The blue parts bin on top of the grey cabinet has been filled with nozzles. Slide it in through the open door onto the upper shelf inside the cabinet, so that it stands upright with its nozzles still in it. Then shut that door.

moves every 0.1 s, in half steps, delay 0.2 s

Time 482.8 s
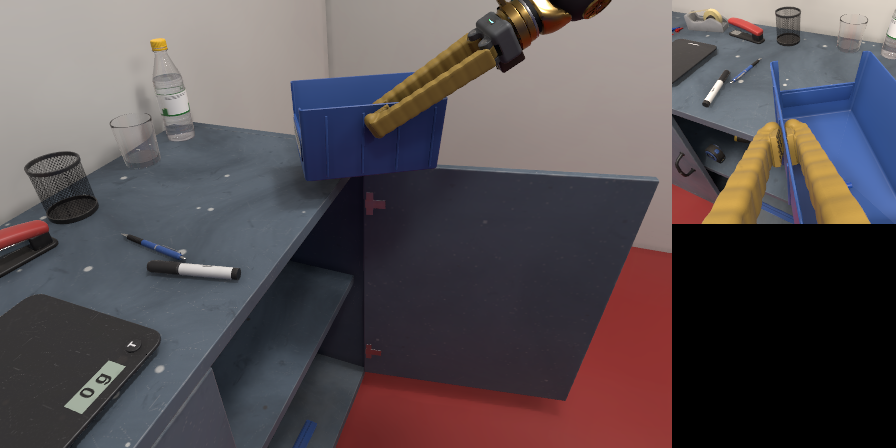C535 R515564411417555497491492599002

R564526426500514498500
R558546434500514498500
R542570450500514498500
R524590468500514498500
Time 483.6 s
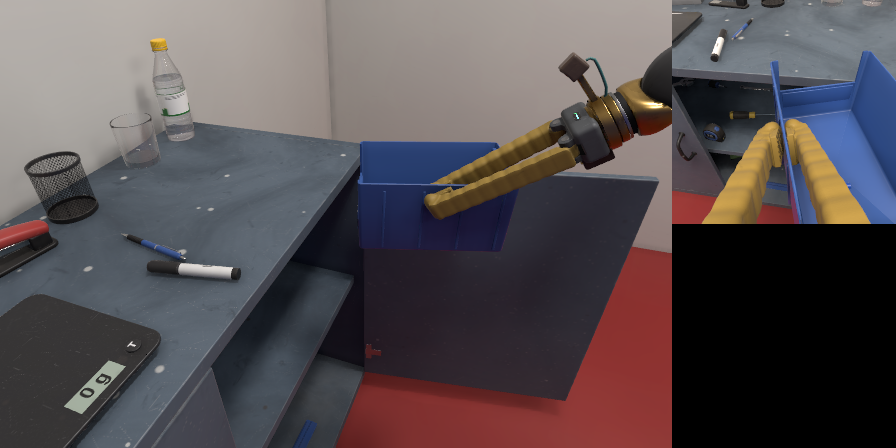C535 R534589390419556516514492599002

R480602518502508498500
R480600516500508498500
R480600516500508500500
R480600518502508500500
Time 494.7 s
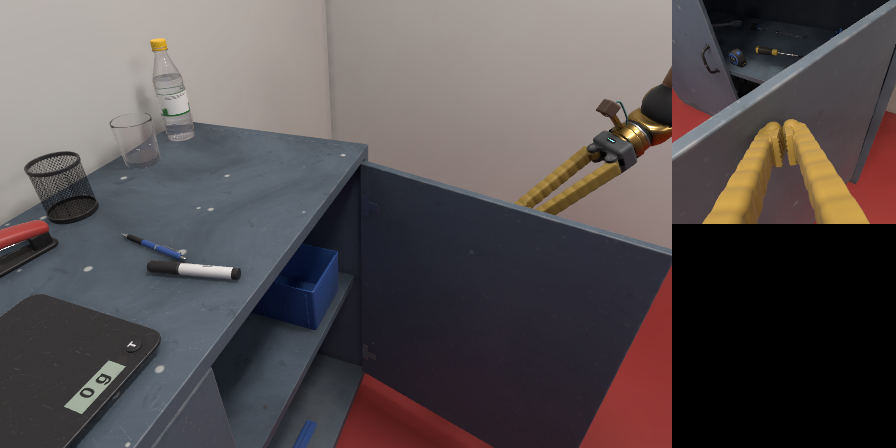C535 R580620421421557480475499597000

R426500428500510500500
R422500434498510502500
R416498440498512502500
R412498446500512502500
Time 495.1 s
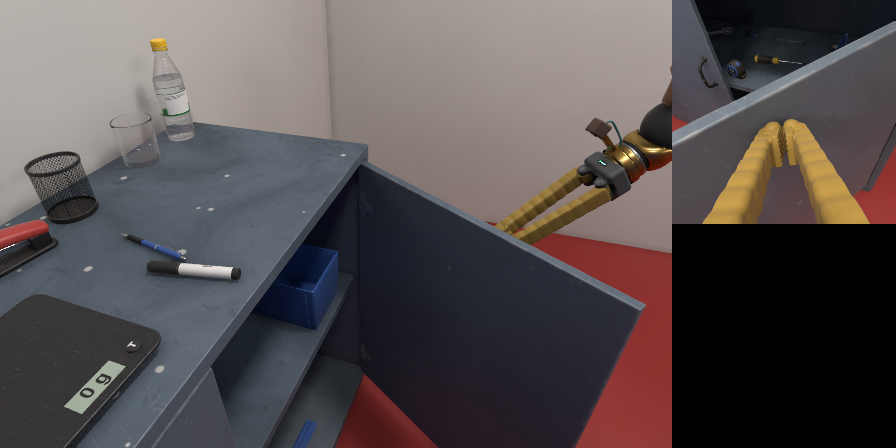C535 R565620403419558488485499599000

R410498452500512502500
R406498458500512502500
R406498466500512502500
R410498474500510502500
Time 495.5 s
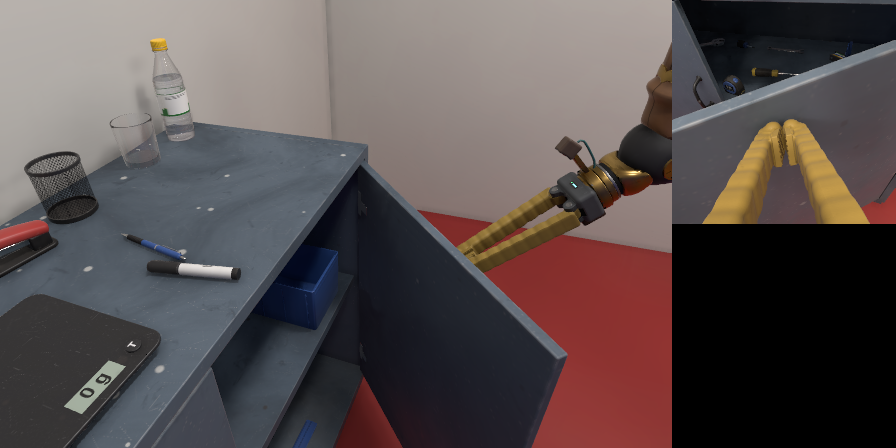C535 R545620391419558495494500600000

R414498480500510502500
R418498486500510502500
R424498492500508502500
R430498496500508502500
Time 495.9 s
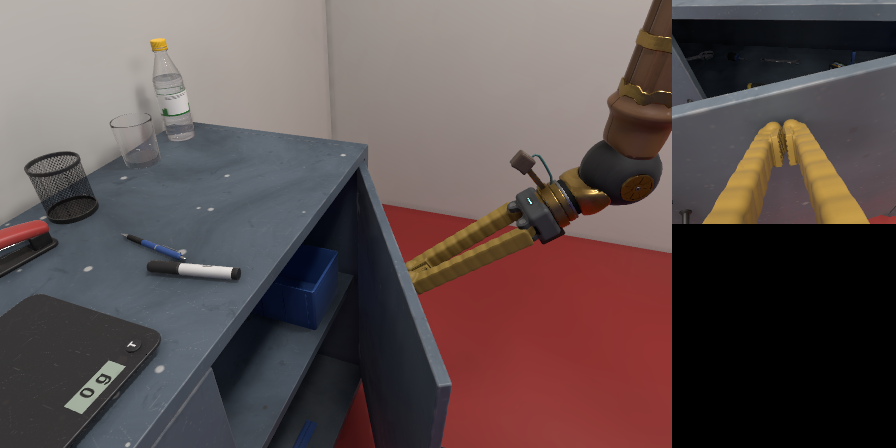C535 R525620384418558502503500600000

R434498500500508502500
R440500502500508500500
R446500504500508500500
R450498504500508500500
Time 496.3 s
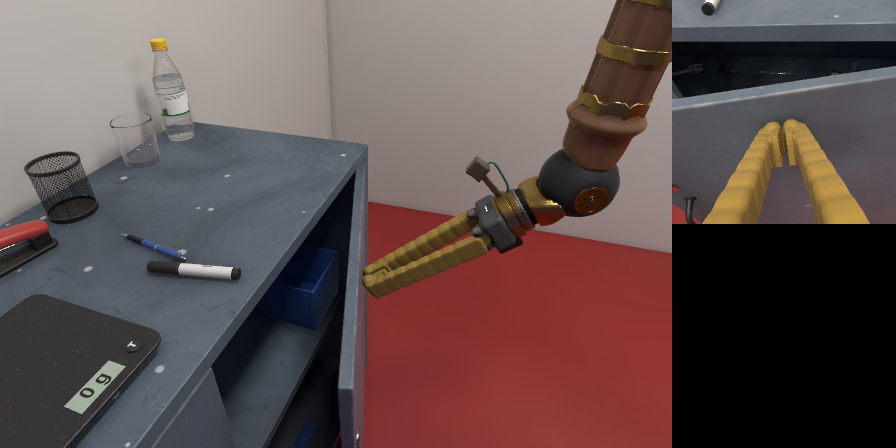C535 R509620383418557507509500600000

R456498504500506502500
R460498506502504502500
R464500506502504500500
R470500506500504500500
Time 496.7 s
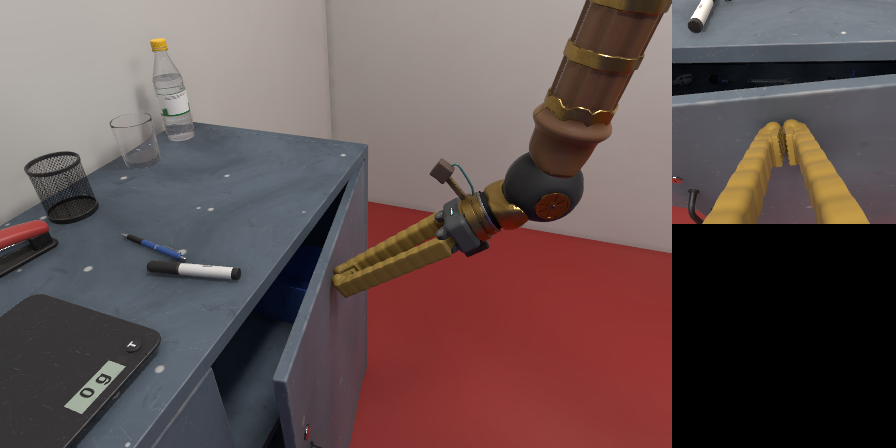C535 R498620384419558511514501599000

R474498506500504500500
R476498506500504500500
R478498506500504500500
R480498504
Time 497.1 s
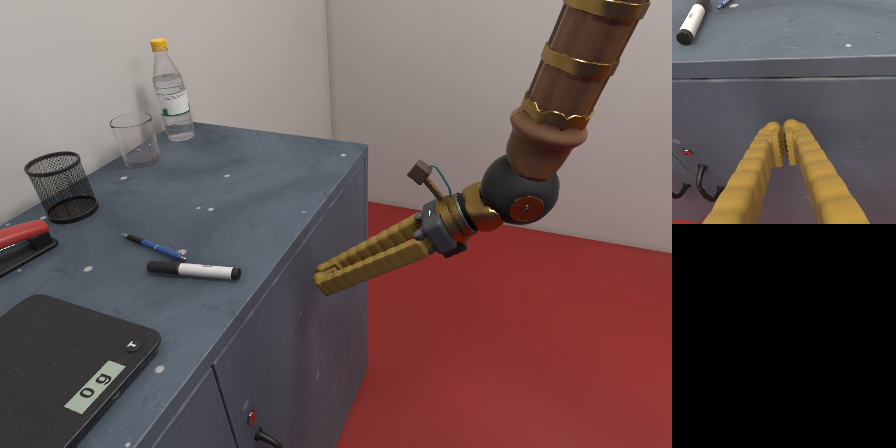C535 R491620386420558514517500599000

R488498502500502502500
R498500502
hold
hold
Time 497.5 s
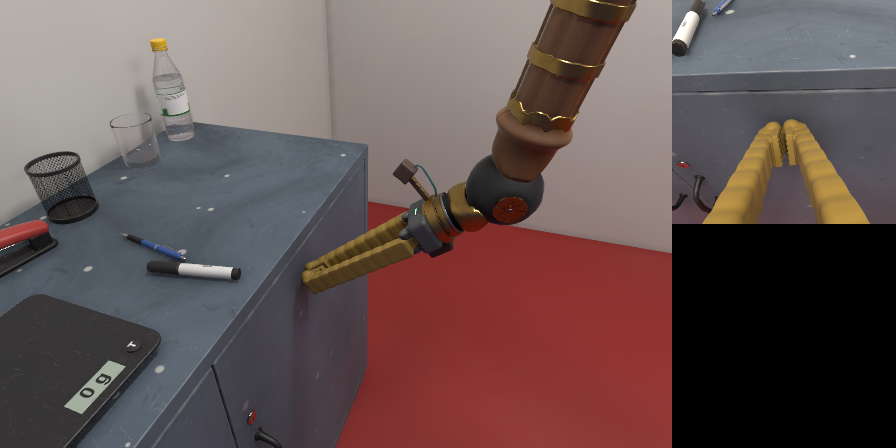C535 R487620387420557516519500598000

R514494494500500500540
R532488488500500500540
R550482482500500500540
R564476474500500500540
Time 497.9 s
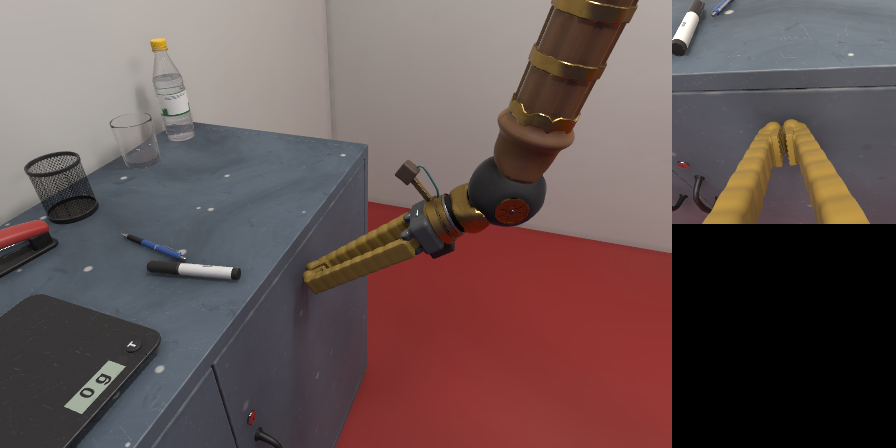C535 R488619386420557516519500598000

R574472470500500500540
R580470468500500498540
R576474470500500498540
R566476474500498500540
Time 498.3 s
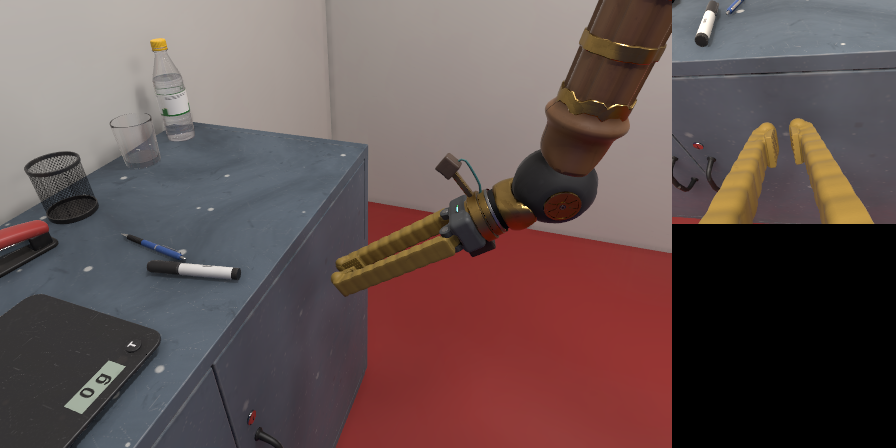C535 R502614381419557516520500598018

R550482482500498500540
R532488488500500500540
R514496494500500500540
R504498498500500500540
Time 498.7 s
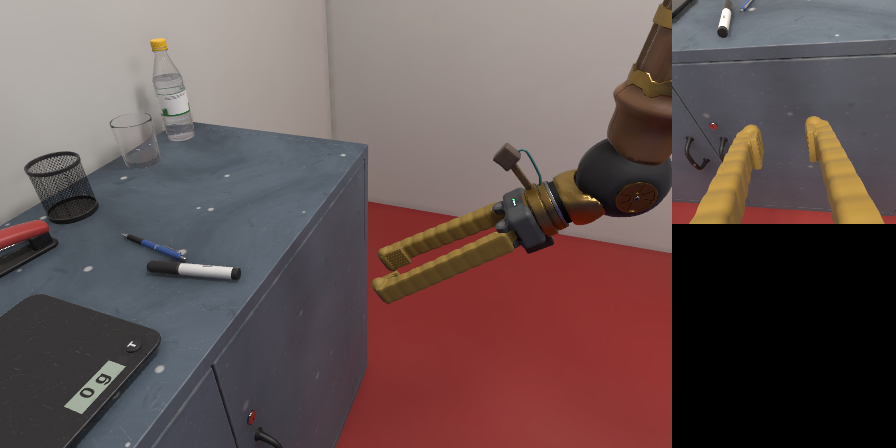C535 R517609375419557516519500598059

R500500500498500498540
R500500500498500498540
R500500500500500500540
R500498500500500500540
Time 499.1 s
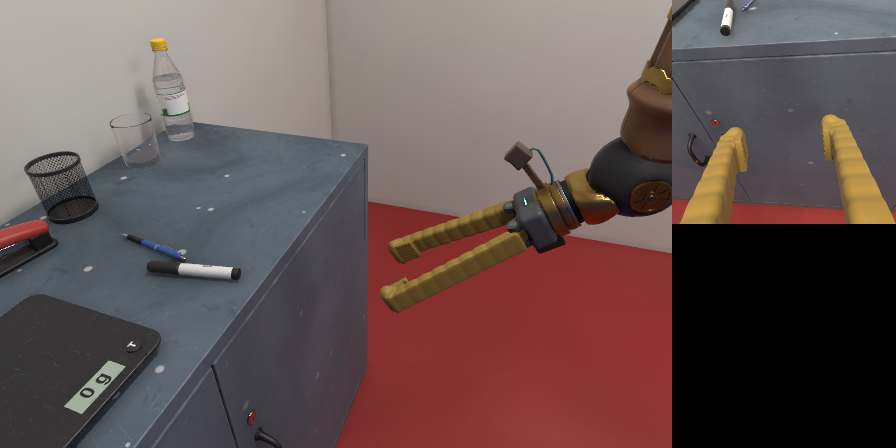C535 R518609374420557516519500598090

R500498500500500500532
hold
hold
hold
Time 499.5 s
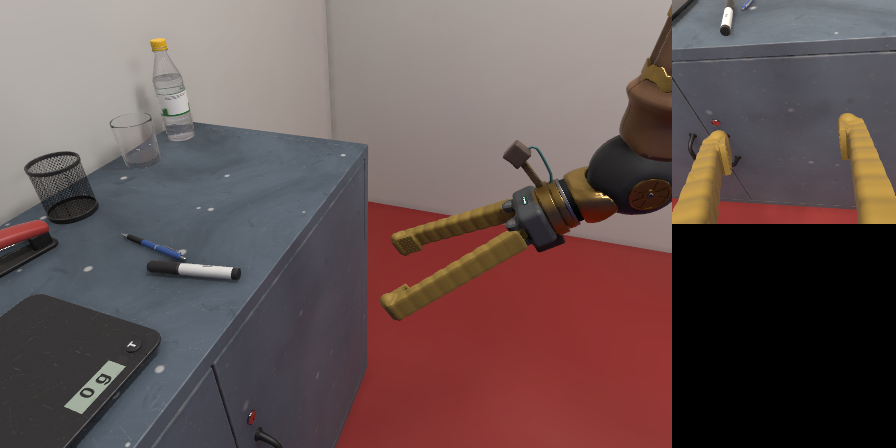C535 R518608374420558516519500598131

hold
hold
hold
hold
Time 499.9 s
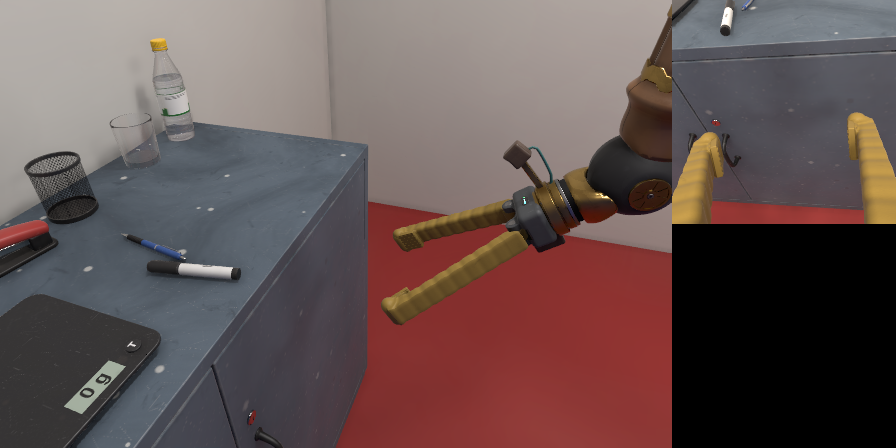C535 R518608374420558516519500598140

hold
hold
hold
hold
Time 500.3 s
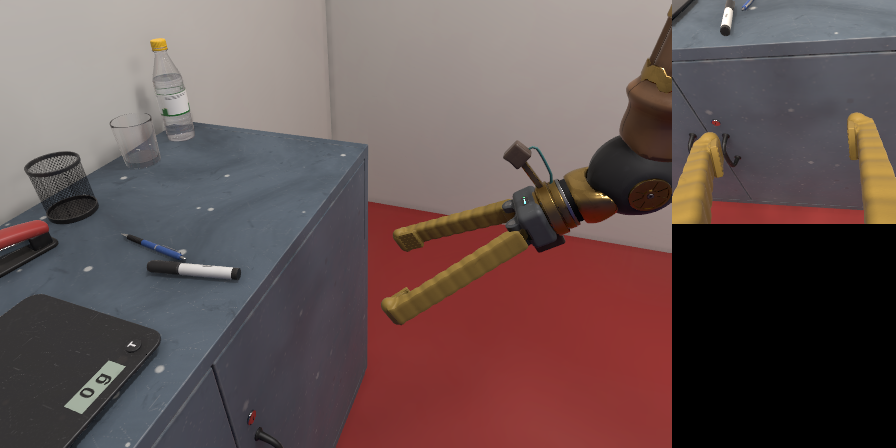C535 R518608374420558516519500598140

hold
hold
hold
hold
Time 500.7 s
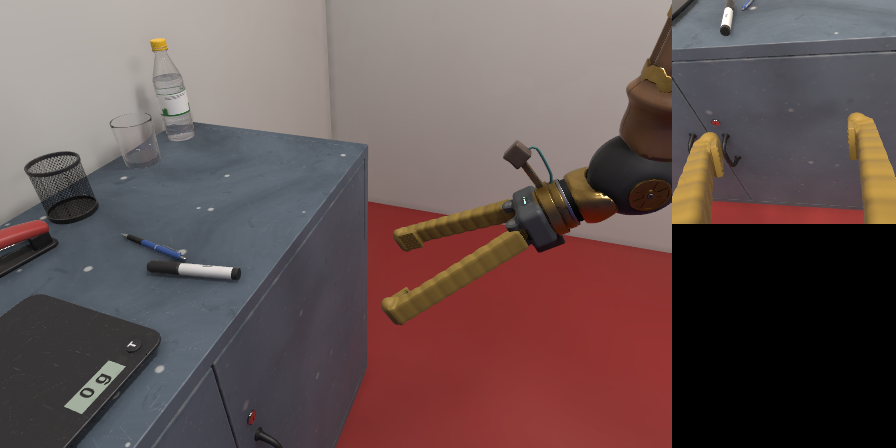C535 R518608374420558516519500598140

done
